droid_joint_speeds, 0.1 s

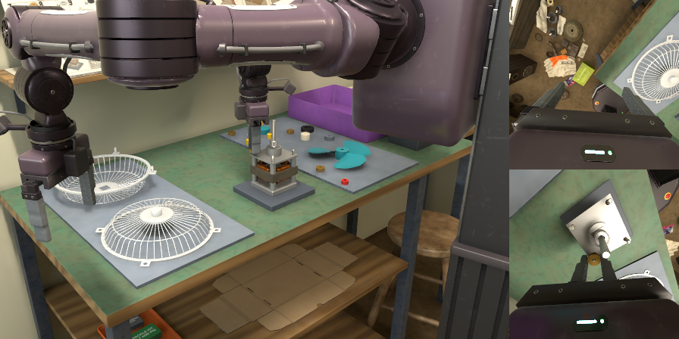R joints 97 25 -112 96 -70 4 112, 471 -87 127, 0 0 -100, -75 66 0, 23. L joints 114 76 -118 93 -84 5 125, 443 461 196, 0 0 -100, 33 -95 0, 110. Torso joints 778. Base. Camera -218 866 589, 54 -74 -41, -81 -58 -1

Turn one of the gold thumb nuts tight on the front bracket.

[-0.24, 0.07, 0.32, -0.05, -0.25, -0.19, 1.90, 1.00, 0.00, 0.00, 0.00, 0.00, 0.00, 0.00, 0.00, 0.00, 0.002, 0.000, 0.000, 0.00]
